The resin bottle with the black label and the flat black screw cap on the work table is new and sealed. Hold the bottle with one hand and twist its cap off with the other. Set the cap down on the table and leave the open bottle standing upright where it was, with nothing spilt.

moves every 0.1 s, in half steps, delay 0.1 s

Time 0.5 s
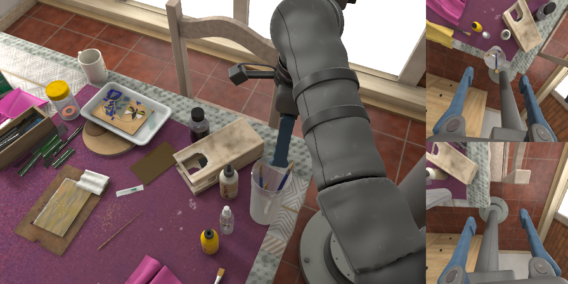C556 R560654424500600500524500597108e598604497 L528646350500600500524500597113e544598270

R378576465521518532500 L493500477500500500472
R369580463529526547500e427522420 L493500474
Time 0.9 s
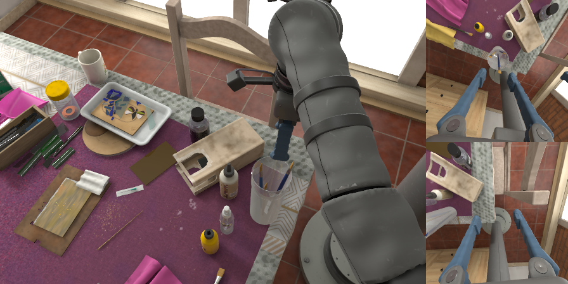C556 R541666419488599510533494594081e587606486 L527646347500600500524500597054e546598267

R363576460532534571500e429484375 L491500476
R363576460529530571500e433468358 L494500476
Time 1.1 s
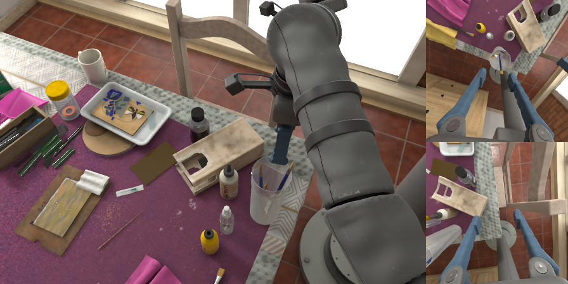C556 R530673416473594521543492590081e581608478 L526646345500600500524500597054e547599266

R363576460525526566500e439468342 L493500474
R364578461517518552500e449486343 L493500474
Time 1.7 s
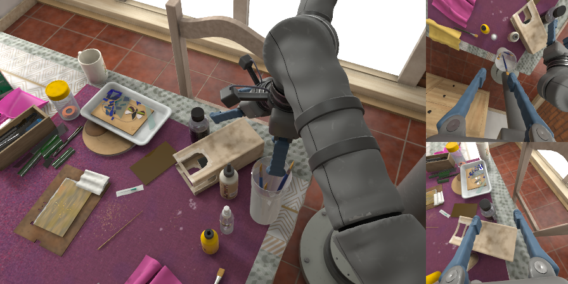C556 R498693406445571543561499579081e568607444 L524646339500600500524500597054e549599261

R453558496 L498500489
R474538502
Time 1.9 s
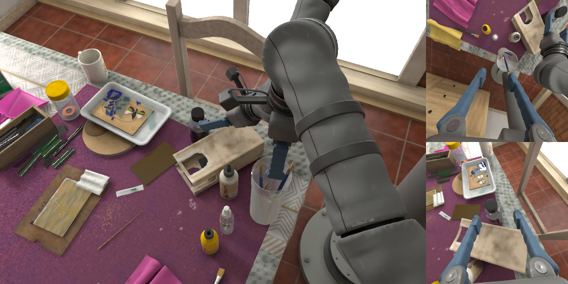C556 R491699405445571543561499579081e566614439 L524646337500600500524500597054e550599260

R489522502 L499500496
hold
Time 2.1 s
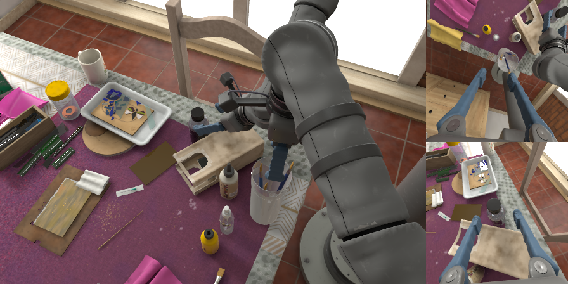C556 R488703405444571543561499579081e566617438 L523646337500600500524500597054e550599260

hold
hold
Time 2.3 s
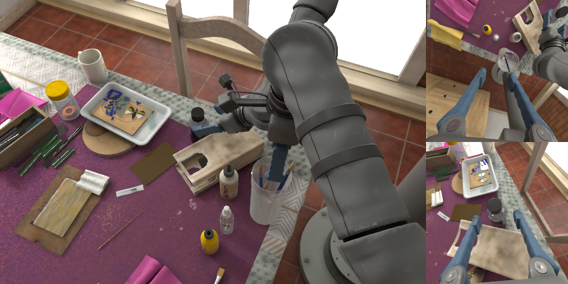C556 R488704405444571543561500580081e566618438 L523646336500600500524500597054e551599260

R499504501 L498500504
R490518507 L492504515
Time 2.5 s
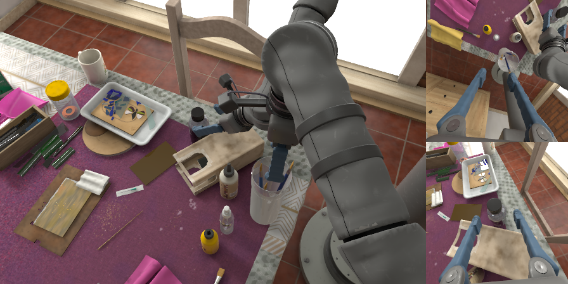C556 R487704405444571543560500580081e566618438 L523646336500600500524500597054e551599260

R478536515 L480508532500498500500
R468554521 L463516561
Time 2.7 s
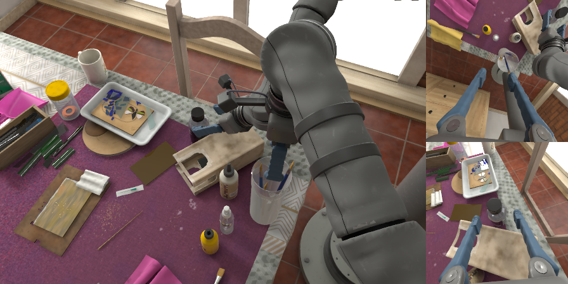C556 R487705406444571543561500580081e566619438 L523647337500600500524500597054e550599260

R463562525 L447524587500496500500
R463562525 L436532608500494500500
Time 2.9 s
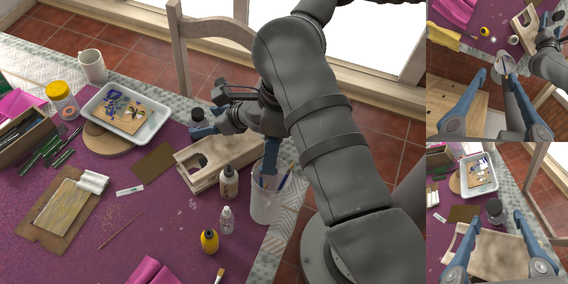C556 R484710407444571543561500580081e566622437 L520648342500600500523500597054e548599264

R468556524 L430538616500492500500
R477542519 L427544621501490501500
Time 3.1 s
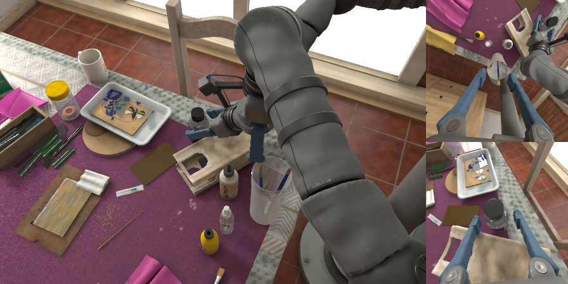C556 R481715409444571543561500579081e566627436 L514650351501600499521500598054e543599272

R485530513501498501460 L428548623501490501500
R491516508501498501460 L428552623503490503500
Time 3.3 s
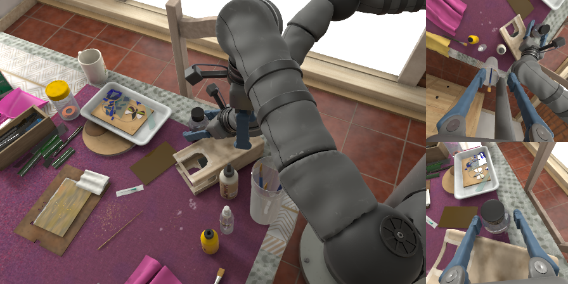C556 R479718411444571543561500579081e566631435 L508654361501600499519500598054e538600281

R496508504500498500460 L429556621503490503500
L431562620501490504500
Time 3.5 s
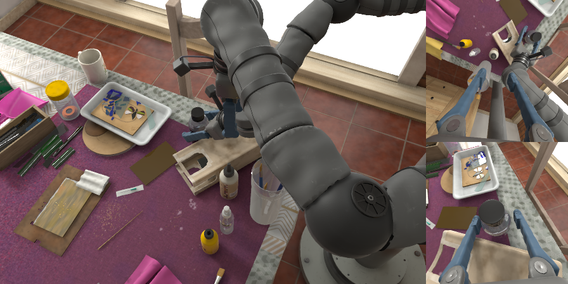C556 R478720412444571543560499580081e567632435 L502658371501600500516500599054e535601292

R500502500500500500460 L434568620500490503500e481544634
R500500500500500500460 L437572617500490503500
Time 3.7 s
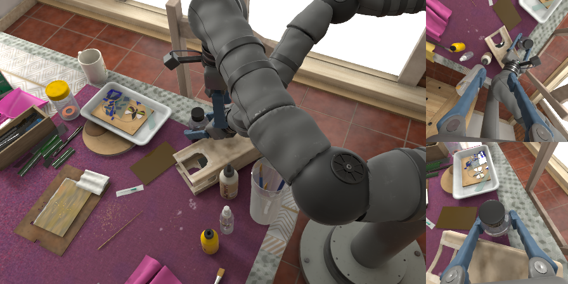C556 R478720412444571543560500580059e567633435 L497663380501600500513500599054e532604302

R500500500500500500490 L437578615501492501500
R500500500500500500490 L440582612503492503500
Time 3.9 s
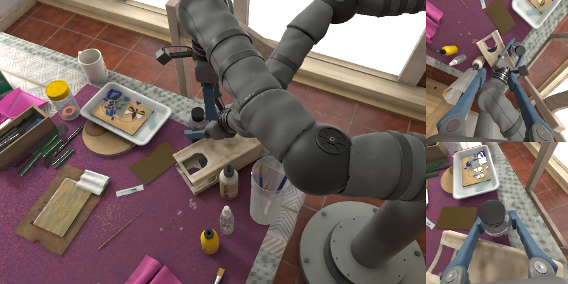C556 R478720412444571543560500580058e567633435 L492669390501600499510501599054e531607314

R500500500500500500490 L443586606503492503500
L455588587
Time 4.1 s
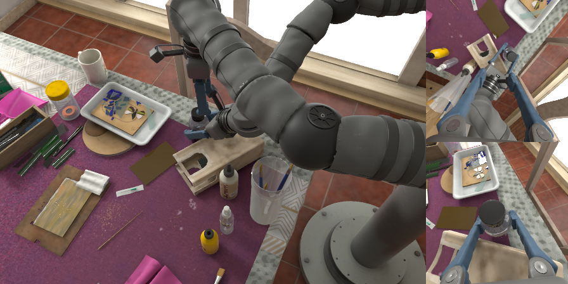C556 R478720412444571543560500580058e567633435 L487675399502600500508500600054e531611326

L466586564501496504500
L478574539
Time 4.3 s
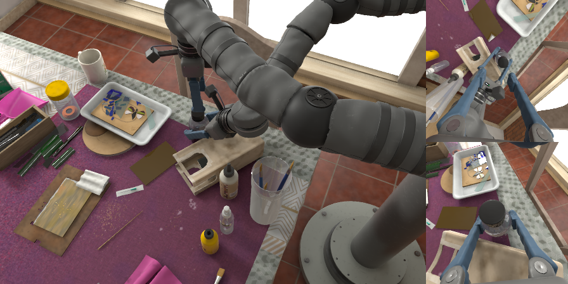C556 R478720412444571543560500580058e567633435 L484681405502600500506500600054e534616338

L486556521500498503500
L492534510
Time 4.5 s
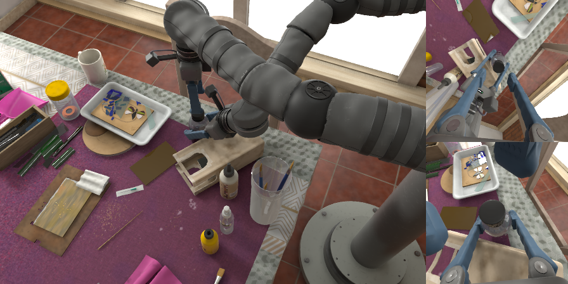C556 R478720412444571543560500580058e567633435 L482689409501600500506500600054e536620345

hold
hold
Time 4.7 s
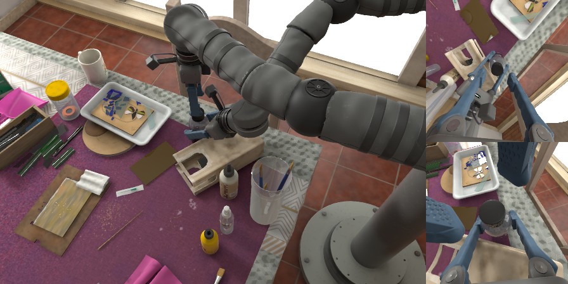C556 R478720412444571543560500580058e567633435 L481691410501600500505500600054e537622348

hold
L499500499
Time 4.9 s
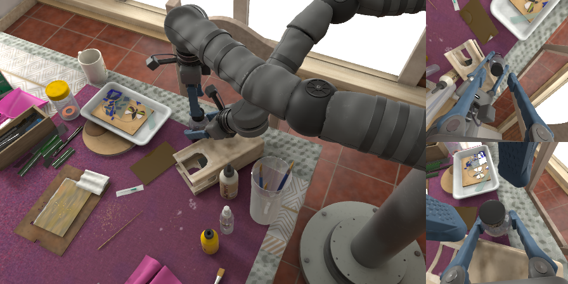C556 R478720412444571543560500580058e567633435 L481692410501600500505500600054e537622348

hold
hold
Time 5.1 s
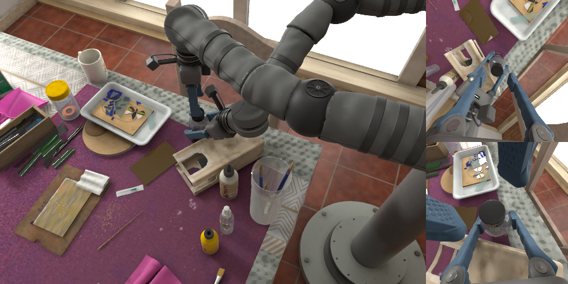C556 R478720412444571543560500580058e567633435 L481692410500600500505500600054e537622348

hold
L500516500
L500534500
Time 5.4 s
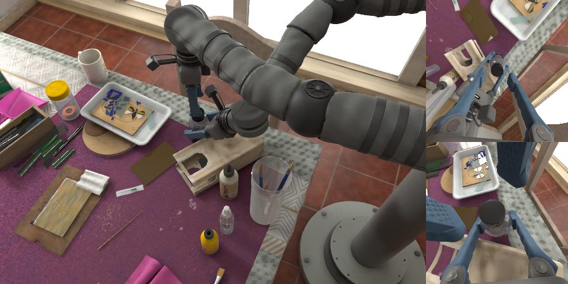C556 R478720412444571543560500580058e567633435 L481692410500600500505500600054e537622348

L501552499
L503558500
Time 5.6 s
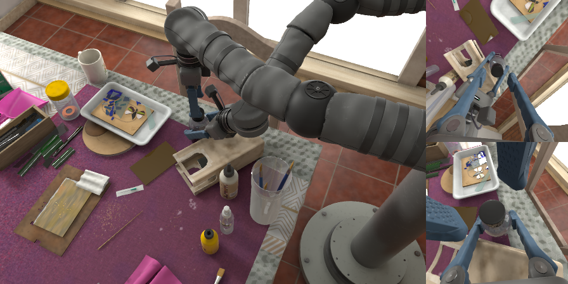C556 R478720412444571543560500580058e567633435 L481693409500600500505500600054e537623348

L500548500
L500538500
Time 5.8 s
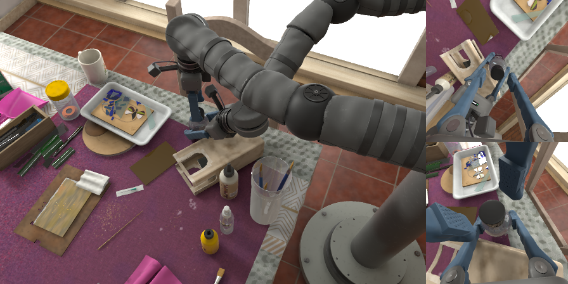C556 R478720412444571543560500580058e567633435 L481698409500600500505500600054e537626348

hold
L500510500
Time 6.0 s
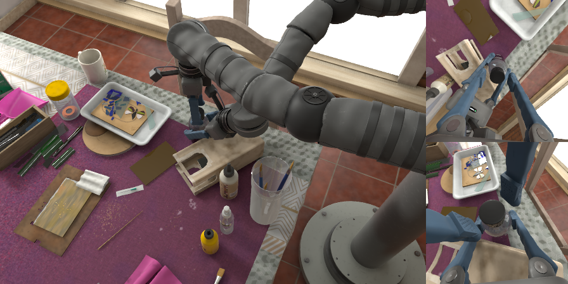C556 R478720412444571543560500580058e567633435 L481702409501600500505500600054e538628349

hold
L500502500500500500460
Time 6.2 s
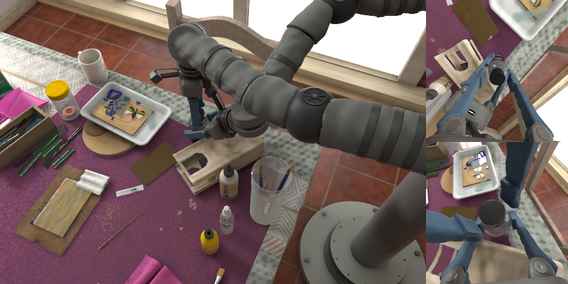C556 R478720412444571543560500580058e567633435 L481703409500600500505500600054e538628349

L500500500500500500460
L500500500500500500460
